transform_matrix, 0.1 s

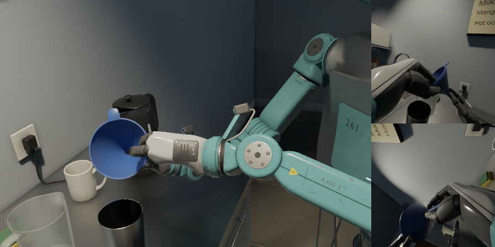R 670 -111 251, 35 70 62, 89 -45 0, 8, tips 15 34 124, 21 55 125, 4 59 126. L 650 -31 290, 26 -87 -42, -91 -7 -40, 1, tips 15 -37 125, 21 -52 126, 4 -53 126. Camera 759 522 600, -29 -85 -43, -93 36 -8
right matrix: -0.278 0.893 0.354 0.670 -0.554 -0.450 0.700 -0.111 0.784 -0.002 0.620 0.251; gripper: 0.008; thumb: 0.015 0.034 0.124; index: 0.021 0.055 0.125; middle: 0.004 0.059 0.126
left matrix: -0.320 -0.912 0.257 0.650 -0.487 -0.074 -0.870 -0.031 0.813 -0.403 -0.420 0.290; gripper: 0.001; thumb: 0.015 -0.037 0.125; index: 0.021 -0.052 0.126; middle: 0.004 -0.053 0.126

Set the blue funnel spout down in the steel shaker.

right matrix: -0.278 0.893 0.354 0.670 -0.555 -0.450 0.700 -0.111 0.784 -0.002 0.621 0.251; gripper: 0.000; thumb: 0.015 0.033 0.124; index: 0.021 0.054 0.125; middle: 0.004 0.058 0.126
left matrix: -0.320 -0.912 0.257 0.649 -0.487 -0.074 -0.870 -0.031 0.813 -0.403 -0.420 0.290; gripper: 0.000; thumb: 0.015 -0.041 0.123; index: 0.021 -0.049 0.124; middle: 0.004 -0.052 0.125
